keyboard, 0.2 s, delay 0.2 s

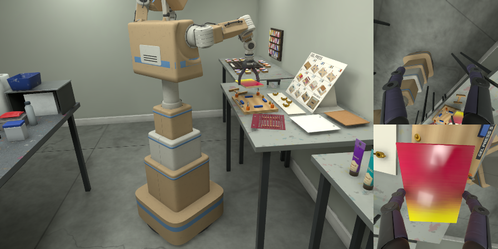R 383 484 1773, 0 100 0, -97 0 -25, 119, tips 0 -72 147, 0 64 148. L -128 281 2177, 0 100 0, 81 0 58, 126, tips 0 75 146, 0 -74 147. Base. Camera 1412, -2 40 92, 100 6 0

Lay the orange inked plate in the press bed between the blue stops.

R> s1 x15 L> r1 s1 B -3 -3 -3.9
